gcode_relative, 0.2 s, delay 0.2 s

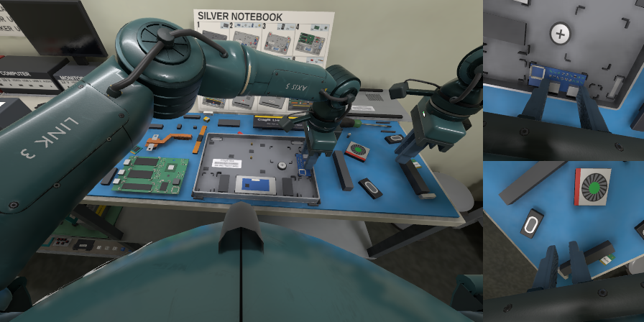R 397 -372 99, 0 0 -100, 92 -39 0, 17. L 437 -177 36, 1 -1 -100, 100 -7 1, 39. Base. Head 0 52. Camera 104 0 442, 62 0 -78, 0 -100 0

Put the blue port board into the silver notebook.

T2 G91 G1 X-0.1 Y0.0 Z1.0 A0.2 B-0.3 C0.0 S53.8
